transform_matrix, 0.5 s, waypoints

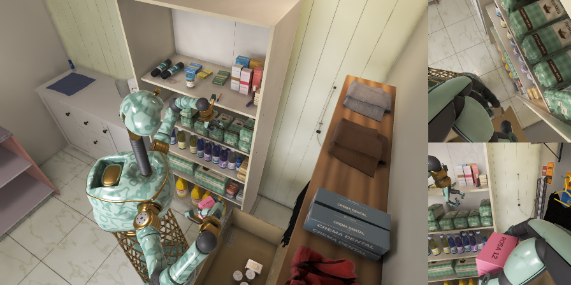R 293 -170 1314, -43 62 -65, 82 57 0, 44, tips 12 11 105, 17 67 105, 3 67 105. L 366 271 1265, 78 0 -62, 61 -24 76, 14, tips 14 -21 91, 14 -58 91, 5 -37 62. Camera 299 -619 2098, 3 69 -72, 100 -4 1
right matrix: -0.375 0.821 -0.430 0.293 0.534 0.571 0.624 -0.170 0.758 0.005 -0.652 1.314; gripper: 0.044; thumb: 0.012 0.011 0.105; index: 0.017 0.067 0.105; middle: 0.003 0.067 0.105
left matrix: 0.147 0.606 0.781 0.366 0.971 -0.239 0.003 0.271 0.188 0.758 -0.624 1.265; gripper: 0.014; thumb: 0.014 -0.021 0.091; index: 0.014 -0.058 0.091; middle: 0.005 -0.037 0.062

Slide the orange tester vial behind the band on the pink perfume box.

right matrix: -0.376 0.821 -0.430 0.294 0.534 0.571 0.624 -0.169 0.758 0.005 -0.653 1.314; gripper: 0.029; thumb: 0.015 0.036 0.100; index: 0.017 0.051 0.102; middle: 0.004 0.059 0.103
left matrix: 0.190 0.767 0.613 0.364 0.751 -0.515 0.413 0.393 0.632 0.382 -0.674 1.297; thumb: 0.015 -0.021 0.090; middle: 0.005 -0.037 0.063
